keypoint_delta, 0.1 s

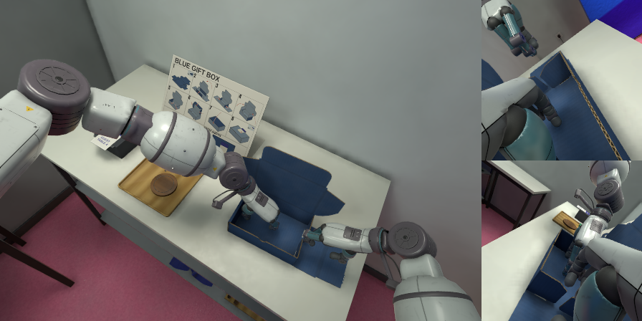R 291 793 275, -14 99 8, -87 -15 47, 30, tips 24 23 136, 24 93 137, 9 54 93. L 121 860 390, 3 100 8, -91 0 42, 43, tips 24 -15 154, 22 -102 154, 8 -54 93. Camera 883, 5 80 60, 100 -7 0

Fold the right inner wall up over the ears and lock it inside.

R537505500527498484518509489t500501500i500499500m500501500 L498521500495501501507501495t501501501i500490501m500500500
